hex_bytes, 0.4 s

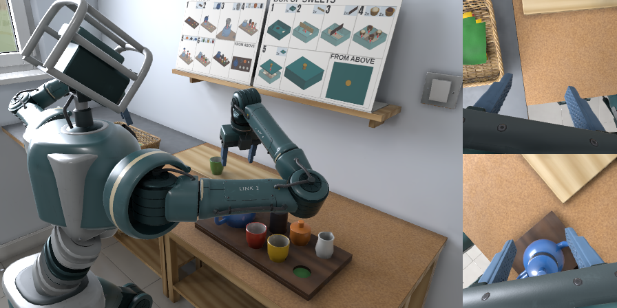R 22 443 980, -9 95 31, 96 0 29, 72. L -376 407 1255, 24 97 11, 45 -1 -89, 77. Base. Camera 631, 0 40 92, 100 -1 0

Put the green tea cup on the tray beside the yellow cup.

B7E8169877BC80E8C05818008008008008008004C5800800800
